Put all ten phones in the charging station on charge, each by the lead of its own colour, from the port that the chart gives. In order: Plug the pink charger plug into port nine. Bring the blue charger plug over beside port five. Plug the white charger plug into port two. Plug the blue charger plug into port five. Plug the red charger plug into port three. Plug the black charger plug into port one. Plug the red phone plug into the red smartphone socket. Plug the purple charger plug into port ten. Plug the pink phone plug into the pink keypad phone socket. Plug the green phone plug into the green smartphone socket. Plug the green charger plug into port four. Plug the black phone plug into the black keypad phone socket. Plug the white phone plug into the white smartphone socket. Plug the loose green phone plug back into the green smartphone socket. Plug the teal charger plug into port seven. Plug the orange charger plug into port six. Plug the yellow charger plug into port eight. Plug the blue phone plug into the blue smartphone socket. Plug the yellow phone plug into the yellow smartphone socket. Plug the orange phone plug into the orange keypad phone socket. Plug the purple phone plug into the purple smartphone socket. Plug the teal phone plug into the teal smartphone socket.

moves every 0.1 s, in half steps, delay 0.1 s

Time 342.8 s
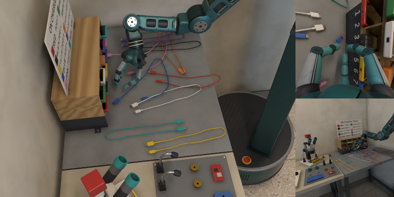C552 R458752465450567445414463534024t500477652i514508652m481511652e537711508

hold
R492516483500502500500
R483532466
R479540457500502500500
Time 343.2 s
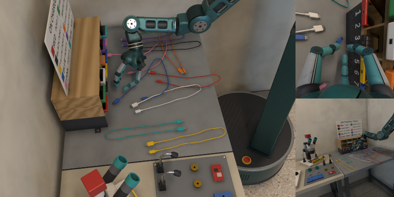C552 R456756461449567445414463535025t500477653i514508652m480512652e536709506

R480538459
R489528474502502501500
R494518490
R497514497500500500500
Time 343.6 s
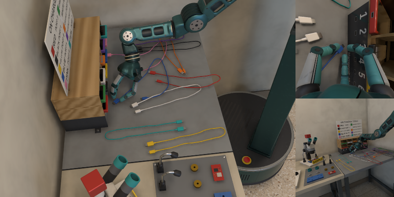C552 R453762456449567446414463535025t500477653i514508652m480512652e532705503

R497514497
R497512497
R498508499
hold
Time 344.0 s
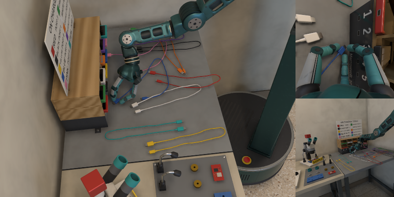C552 R453765455449567446414463535025t500477652i514508652m480512652e530703502

hold
R500502500t500499500
hold
Rt500498500
Rt500498501
Rm502499500
Rt500502501
Rm502499500
Rm502499500
Rm502499500
Rt500501500m502499500
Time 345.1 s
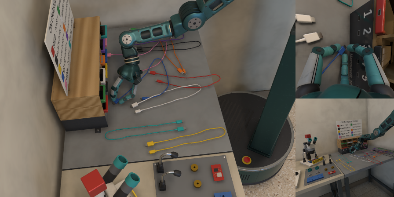C552 R453765455449567446414463535021t500480653i514508652m483510652e530703502

Rt500501501m502499501
Rt500501501m502499500
Rm502499500
R500500500t500501500m503498500
Rt500501500
Rt500502500m503498499
